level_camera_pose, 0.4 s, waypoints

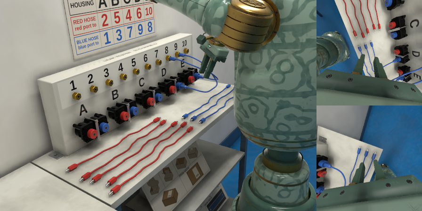R 391 416 1410, -11 97 24, 99 13 -8, 27. L 153 347 1088, -33 93 14, -34 -26 90, 26. Base. Camera 554, -3 40 92, 100 6 0
R598604603489597524599513492027 L538587522467593514466474590026 B500500500

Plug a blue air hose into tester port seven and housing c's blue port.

R595624605495595529586519453027 L537622523481598489429494570026
